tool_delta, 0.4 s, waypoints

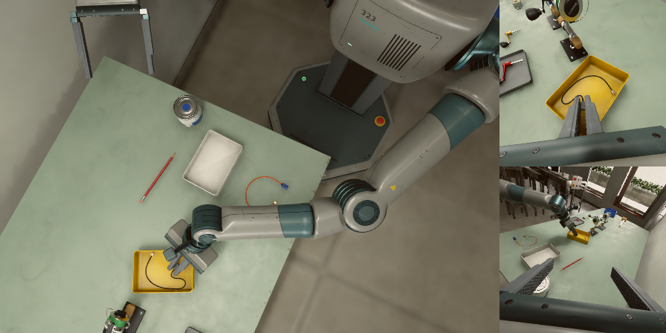R -308 797 370, 4 51 -86, -98 -15 -14, 128. L -212 1025 -94, -43 79 -44, -72 0 70, 11. Camera 1053, -1 98 18, 100 1 0

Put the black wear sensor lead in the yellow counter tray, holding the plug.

R500500500500500500500 L500500500499500500515
